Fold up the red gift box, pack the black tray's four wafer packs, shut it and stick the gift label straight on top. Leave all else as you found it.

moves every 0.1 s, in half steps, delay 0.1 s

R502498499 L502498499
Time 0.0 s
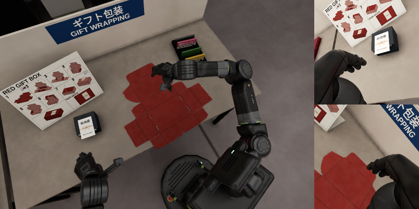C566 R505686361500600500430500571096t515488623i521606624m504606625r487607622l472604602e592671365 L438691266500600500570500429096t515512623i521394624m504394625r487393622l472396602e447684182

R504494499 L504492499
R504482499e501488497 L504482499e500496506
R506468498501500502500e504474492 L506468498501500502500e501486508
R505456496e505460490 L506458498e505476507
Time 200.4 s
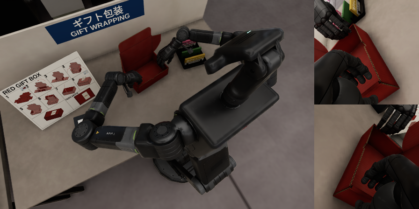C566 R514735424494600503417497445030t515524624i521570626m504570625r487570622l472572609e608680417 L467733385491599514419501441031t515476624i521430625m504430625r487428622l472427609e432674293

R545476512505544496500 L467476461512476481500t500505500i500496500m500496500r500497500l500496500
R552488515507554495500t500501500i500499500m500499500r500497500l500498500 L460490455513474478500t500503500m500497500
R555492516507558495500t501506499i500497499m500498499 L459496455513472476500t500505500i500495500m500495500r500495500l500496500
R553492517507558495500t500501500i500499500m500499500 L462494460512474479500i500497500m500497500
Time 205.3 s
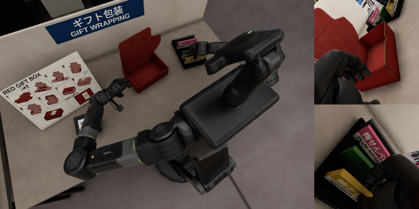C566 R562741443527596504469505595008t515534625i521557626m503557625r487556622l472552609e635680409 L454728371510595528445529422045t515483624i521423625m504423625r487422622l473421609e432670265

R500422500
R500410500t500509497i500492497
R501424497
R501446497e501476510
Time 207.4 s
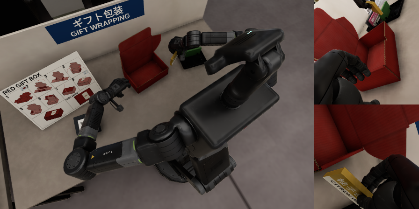C566 R526720432516596524409505540008t515533624i521556626m504557626r487556622l472552609e619675417 L454728371510595528445529422045t515483624i521423625m504423625r487422622l473421609e432670265

R418496472501440502500
R418496472501440502500
R425496474500446500500
R431500478500452500500
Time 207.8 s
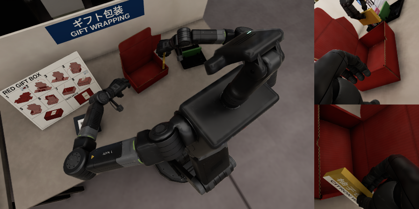C566 R505719426503596528400505493008t515533624i521556626m504557626r487556622l472552609e604675420 L454728371510595528445529422045t515483624i521423625m504423625r487422622l473421609e432670265

R449520495501468502500
R468542511501486502500 L502498499
R488558513
R498562507
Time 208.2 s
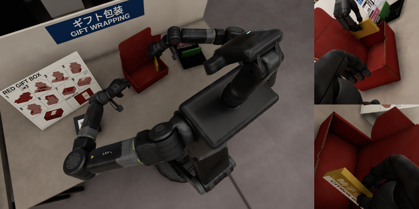C566 R495724425498596528404506474008t515533624i521556626m504557626r487556622l472552609e597676420 L454729371510595528445529422045t515483624i521423625m504423625r487422622l473421609e432670265

R503564503
R501562502500498500500t499509498r501498499
R502552499
R502540499
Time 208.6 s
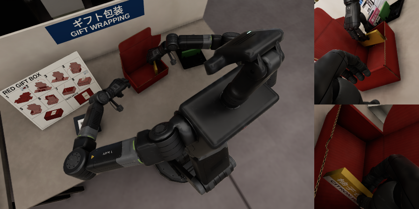C566 R494740427498596528404506473008t515533625i521556626m504556626r488556622l472552609e595683416 L454729371510595528445529422045t515483624i521423625m504423625r487422622l473421609e432670265

R502526499e499506496
R502518499t500507498i500495498m500499499r500499500e499502498
R503510501t500502500i500498500m500499500
Rt500499500i500501500m500501500r500501500l500501500
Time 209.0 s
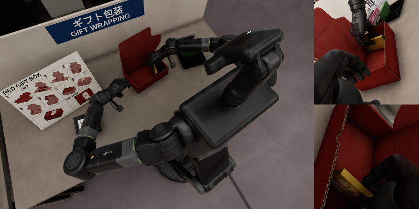C566 R494745427498596528404505473008t515533625i521556626m504556626r488556622l472552609e594684416 L454729371510595528445529422045t515483624i521423625m504423625r487422622l473421609e432670265

Rt500499500i500501500m500501500l500502500
Rt500498500i500502500m500502500r500502500l500503500
Rt500498500i500503500m500503500r500503500l500503500
Rt500496500i500507500m500506500r500507500l500506500
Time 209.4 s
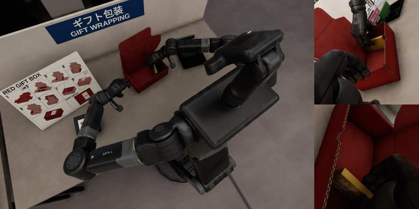C566 R494746427498596528404505473012t515531625i521558626m504558626r488557622l472554609e594684416 L454729371510595528445529422045t515483624i521423625m504423625r487422622l473421609e432670265

Rt500499500i500505500l500510500
Rl500509500
Rt500501499l500506500
Rt500501499i500500499
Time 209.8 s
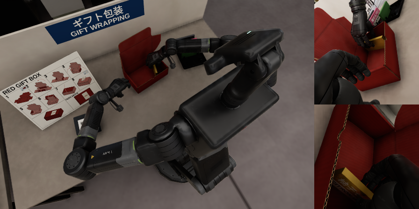C566 R494746427498596528404505473020t515529625i521564626m504563626r488563622l473564609e594684416 L454729371510595528445529422045t515483624i521423625m504423625r487422622l473421609e432670265

hold
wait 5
R504496499
hold
hold
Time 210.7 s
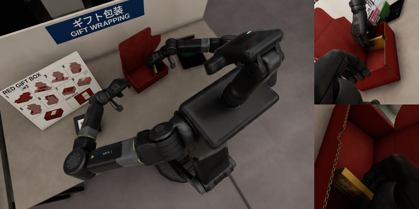C566 R494746427498596528404505473019t515530624i521563625m504564626r488564622l473566609e594684416 L454729371510595528445529422045t515483624i521423625m504423625r487422622l473421609e432670265

hold
R502484499
R502470499t500498500i500502500m500502499r500502500l500502500
R504456499
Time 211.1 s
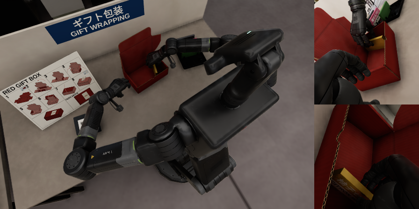C566 R495744427498596528404505473019t515530624i521564625m504564626r488564622l473566609e595684416 L454729371510595528445529422045t515483624i521423625m504423625r487422622l473421609e432670265

R506448498t500497500i500503500m500503500r500503500l500503500
R511430494500504500500
R521420494500508500500r500502500
R544434510501526502500
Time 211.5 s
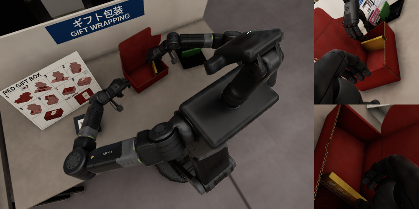C566 R496731426498596528403505475025t515527624i521567625m504567625r488567622l473569609e597680418 L454729371510595528445529422045t515483624i521423625m504423625r487422622l473421609e432670265

R568464529500544500500
R580486539500554500500
R583498542500558500500
R581502543500560500500
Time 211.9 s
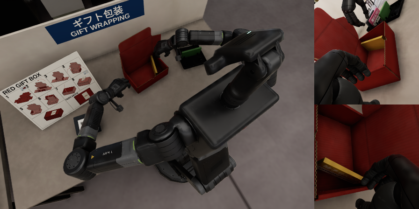C566 R510724432506596527400505507025t515527624i521567625m504567625r488568622l473569609e607677419 L454729371510595528445529422045t515483624i521423625m504423625r487422622l473421609e432670265

R581500543500560500500e548494491
R581500543500558500500
R581502543500558500500
R581502543500558500500
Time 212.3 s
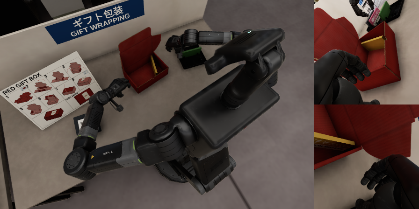C566 R528725441517596522412505548025t515527624i521567625m504567625r488568622l473569609e619677417 L454728371510595528445529422045t515483624i521423625m504423625r487422622l473421609e432670265

R579502544499558498500
R579500544499558498500
R579502542500556500500
R574500539500552500500
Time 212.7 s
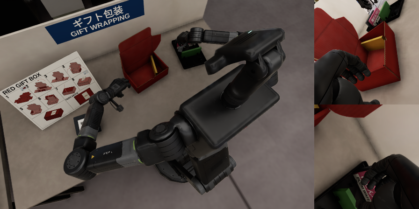C566 R545726450525596512441505580025t515527624i521567625m504567625r488568622l473569609e625677415 L454729371510595528445529422045t515483624i521423625m504423625r487422622l473421609e432670265

R565500534500546500500
R550500527502534499500e511490500
R531500516501522497500
R515498507499510498500
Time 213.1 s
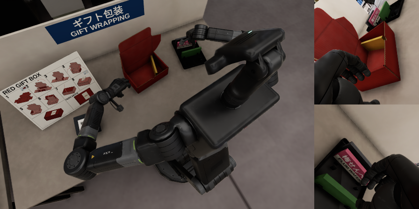C566 R557726457527596505467505594025t515527624i521567625m504567625r488568622l473569609e630675413 L454729371510595528445529422045t515483624i521423625m504423625r487422622l473421609e432670265

hold
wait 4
R499500498
hold
hold
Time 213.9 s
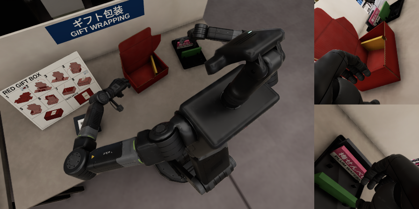C566 R558726457528596504469505595025t515527624i521567625m504567625r488568622l473569609e630675414 L454728371510595528445529422045t515483624i521423625m504423625r487422622l473421609e432670265

R500498500
hold
R500500500
R502512499
R501528497
R501546497
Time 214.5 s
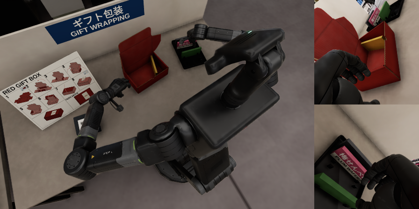C566 R558728457528596504469505595025t515527624i521567625m504567625r488568622l473569609e629676413 L454728371510595528445529422045t515483624i521423625m504423625r487422622l473421609e432670265

R501556497
R501554497
R502546499
R502536499
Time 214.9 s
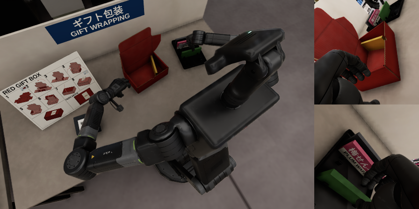C566 R558738457528596503469506595025t515527624i521567625m504567625r488568622l473569609e628680412 L454728371510595528445529422045t515483624i521423625m504423625r487422622l473421609e432670265

R501530497
R499518498
R500504500
hold
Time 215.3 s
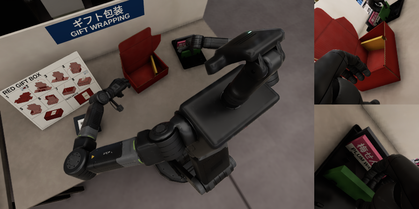C566 R558745457528596504469505595025t515527624i521567625m504567625r488568622l473569609e628682411 L454728371510595528445529422045t515483624i521423625m504423625r487422622l473421609e432670265

Rt500503500i500499500m500497500r500497500l500497500
Rt500505500i500496500m500495500r500494500l500495500
Rm500495500l500495500
Rt500504500i500496500m500495500r500494500l500495500
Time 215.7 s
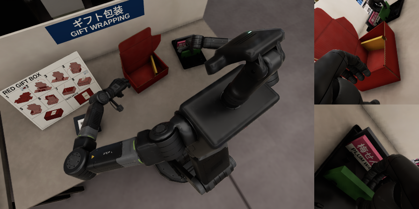C566 R558745457528596504469505595019t515530624i521564625m504563625r488564622l473566609e628682411 L454728371510595528445529422045t515483624i521423625m504423625r487422622l473421609e432670265

Rt500503500i500496500m500495500r500494500l500495500
Rt500504500i500496500m500495500r500494500l500495500
Rt500504500i500496500m500494499r500494500l500495500
Rt500499500i500496500m500500499r500499499l500495500
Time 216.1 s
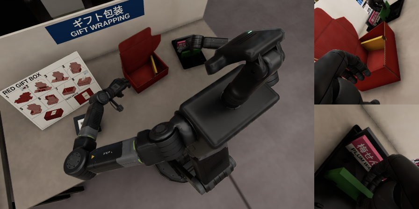C566 R558745457528596504469505595010t515533625i521559625m504558626r488556622l473559609e628682411 L454728371510595528445529422045t515483624i521423625m504423625r487422622l473421609e432670265

Ri500496500l500495500
Rm500501500l500496500
Rt501507498i500499499m500498500l500499500
Rt501512497i499498498m500496499
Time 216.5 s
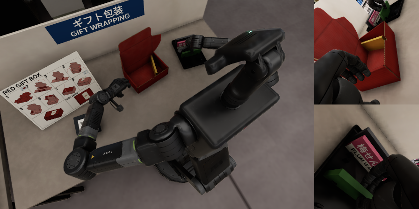C566 R558745457528596504469505595011t515531625i521557626m504558625r488557621l473554609e628682411 L454728371510595528445529422045t515483624i521423625m504423625r487422622l473421609e432670265

R501496497i499497498
R501484497i499496499
R500468500t500508498i500495499r500499500
R500450500
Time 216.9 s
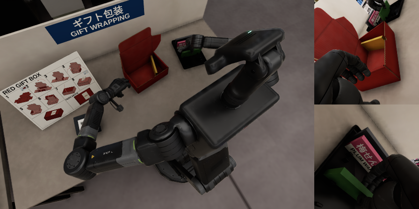C566 R558743457528596504469505595008t515534624i521558625m504558625r488557621l473554609e628682411 L454729371510595528445529422045t515483624i521423625m504423625r487422622l473421609e432670265

R500438500
R501420497e507468514
R501410497e508464516
R500424500e504472511
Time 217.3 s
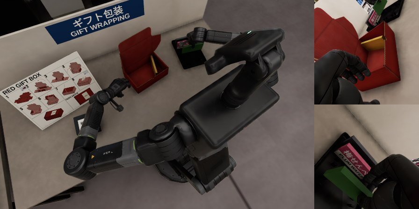C566 R558729457528596504469505595008t515534624i521558625m504558625r488557622l473554609e629677413 L454729371510595528445529422045t515483624i521423625m504423625r487422622l473421609e432670265

R500446500
R502472499
hold
hold
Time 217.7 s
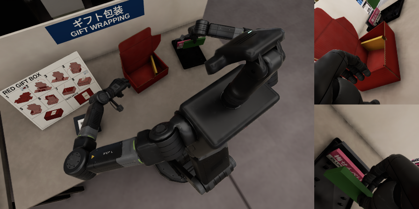C566 R558720457528596504469505595008t515535624i521558625m504558625r488557622l473554609e630673414 L454729371510595528445529422045t515483624i521423625m504423625r487422622l473421609e432670265

R499498498
R497498497
R488498491500494500500
R475496483500484500500
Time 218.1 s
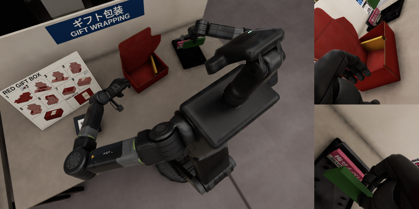C566 R558720457528596504469505595008t515535624i521558625m504558625r488557622l473554609e630673414 L454728371510595528445529422045t515483624i521423625m504423625r487422622l473421609e432670265

R453496470500470500500
R436496459500458500500
R420498450500448500500
R413498446501444502500
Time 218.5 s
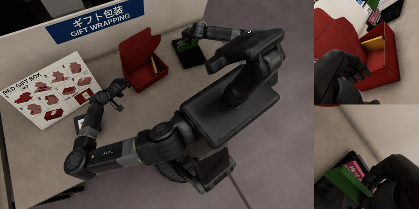C566 R547720451526596510447505585008t515535624i521558625m504558625r488557622l473554609e627674415 L454728371510595528445529422045t515483624i521423625m504423625r487422622l473421609e432670265

R410496443501442502500e462506512
R410494443500442500500e458502513
R412496444500442500500
R412496444500442500500
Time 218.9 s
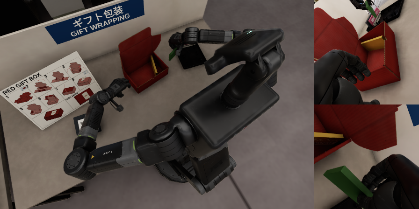C566 R527719439520596521416505555008t515535624i521558625m504558625r488557622l473554609e618676417 L454728371510595528445529422045t515483624i521423625m504423625r487422622l473421609e432670265

R410498445499440503500
R410496445499440503500
R413496446500442500500
R415496446500442500500
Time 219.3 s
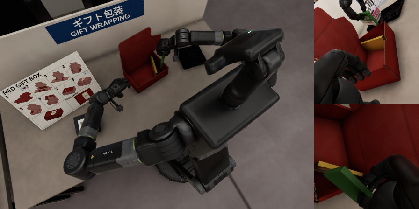C566 R507719428509596527401505514008t515535624i521558625m504558625r488557622l473554609e606678419 L454729371510595528445529422045t515483624i521423625m504423625r487422622l473421609e432670265

R418496449499446503500
R427500456499452503500t499507498m500496498
R446518481501468502500
R467542503500484500500e470508494
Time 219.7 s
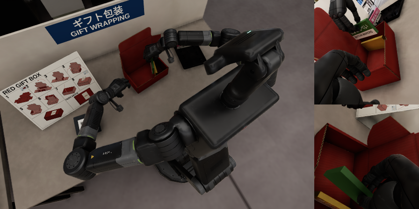C566 R490720418498596528403505477008t515534624i521558625m504557625r488557622l473554609e592677419 L454729371510595528445529422045t515483624i521423625m504423625r487422622l473421609e432670265

R488558513e486516490
R497562510e496522489
R501564502
R502564499
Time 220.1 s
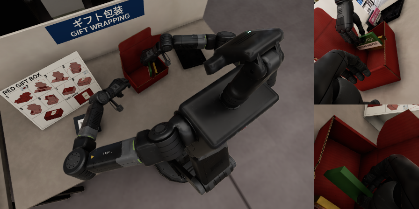C566 R486733420498596527404506473008t515534624i521558625m504557625r488557622l473554609e588680417 L454729371510595528445529422045t515483624i521423625m504423625r487422622l473421609e432670265

R503552501
R503540501
R502528499
R504520499t500505499i500496499m500497499
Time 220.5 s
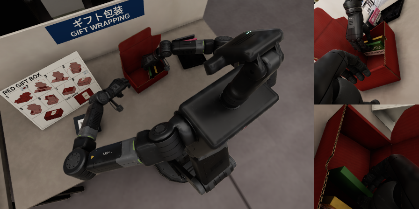C566 R486744420498596527404505473008t515534624i521558625m504557625r488557622l473554609e587685414 L454729371510595528445529422045t515483624i521423625m504423625r487422622l473421609e432670265

Rt500502500i500499500m500499500
Rt500499500i500501500m500501500r500501500
R504502501i500502500m500502500r500502500l500502500
Rt500498500i500502500m500502500r500503500l500503500
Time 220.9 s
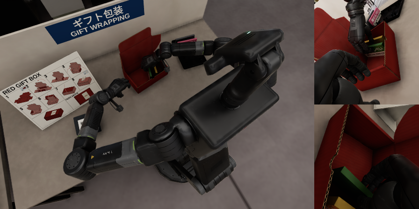C566 R486745420497596528404505473011t515533625i521559626m504558625r488557622l473554609e587686414 L454729371510595528445529422045t515483624i521423625m504423625r487422622l473421609e432670265

Rt500498500i500503500m500503500r500503500l500503500
Rt500497500i500503500m500503500r500503500l500503500
R502496499t500498500
Rm500502500r500502500l500502500
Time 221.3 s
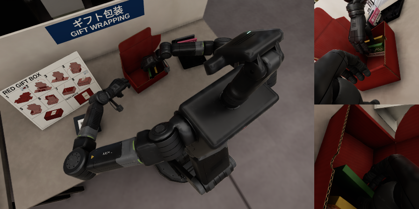C566 R486746420498596528404505473017t514530625i521562626m504562625r488561621l473558609e587687413 L454729371510595528445529422045t515483624i521423625m504423625r487422622l473421609e432670265

Rr500503500l500507500
hold
hold
hold
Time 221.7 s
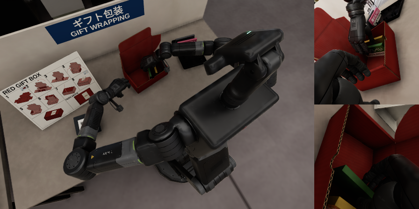C566 R486746420498596528404505473018t515530625i521563626m504563625r487564622l473565609e587686414 L454729371510595528445529422045t515483624i521423625m504423625r487422622l473421609e432670265

hold
R504498501
hold
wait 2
R504484499
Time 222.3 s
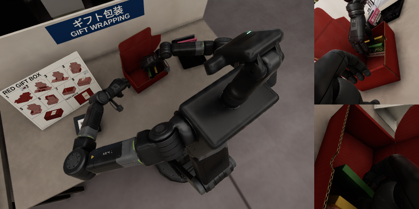C566 R486746421498596528404505473018t515530625i521563626m504563625r487564622l473566609e587686414 L454729371510595528445529422045t515483624i521423625m504423625r487422622l473421609e432670265

R504468499
R504454499
R506444498
R514424497500504500500
